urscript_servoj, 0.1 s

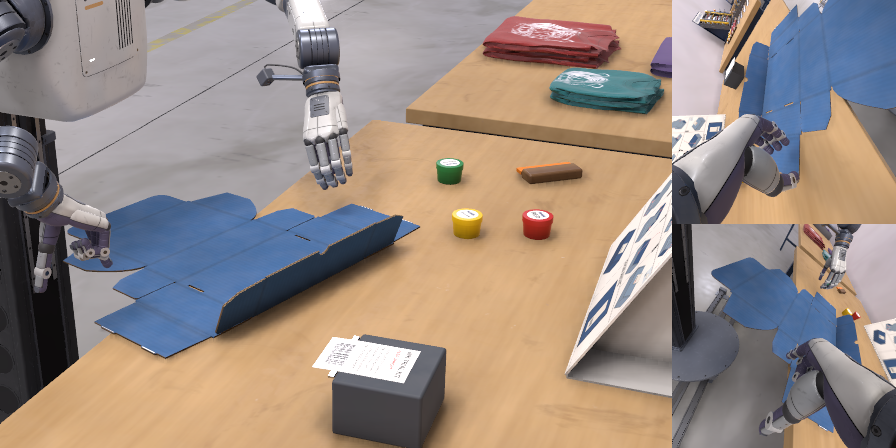R joints -46 48 31 141 83 -77 -52, 237 -286 866, -2 -4 -100, 29 96 -4, 71, tips 15 -12 123, 15 103 124, 6 44 75, -10 40 67, -21 39 60. L joints 54 72 -77 128 67 -45 -23, 417 209 864, 23 13 -97, -25 96 7, 42, tips 15 -19 125, 21 -75 126, 4 -75 125, -12 -76 122, -28 -78 109. Torso joints 694. Base. Camera 1137 -1440 1571, -36 84 -41, 92 39 0
servoj([-0.8103, 0.8435, 0.5498, 2.4674, 1.4483, -1.3371, -0.9141]) # right
rq_move(67) # right
set_thumb([0.015, -0.012, 0.123]) # right
set_index([0.015, 0.103, 0.124]) # right
set_middle([0.006, 0.044, 0.075]) # right
set_ring([-0.010, 0.040, 0.067]) # right
set_little([-0.021, 0.039, 0.060]) # right
servoj([0.9385, 1.2512, -1.3365, 2.2359, 1.1623, -0.7802, -0.3989]) # left
rq_move(144) # left
set_thumb([0.015, -0.019, 0.125]) # left
set_index([0.021, -0.075, 0.126]) # left
set_middle([0.004, -0.075, 0.125]) # left
set_ring([-0.012, -0.076, 0.122]) # left
set_little([-0.028, -0.078, 0.109]) # left
set_torso([0.694])
set_base([0.000, 0.000, 0.0000])

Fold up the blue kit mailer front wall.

servoj([-0.7494, 0.9295, 0.4890, 2.4945, 1.3709, -1.3548, -0.7757]) # right
rq_move(68) # right
set_index([0.015, 0.106, 0.124]) # right
set_little([-0.021, 0.039, 0.059]) # right
servoj([0.8982, 1.3113, -1.3353, 2.3159, 1.0340, -0.7556, -0.2927]) # left
rq_move(143) # left
set_ring([-0.012, -0.077, 0.122]) # left
set_little([-0.028, -0.079, 0.109]) # left
set_base([0.000, 0.000, -0.0006])
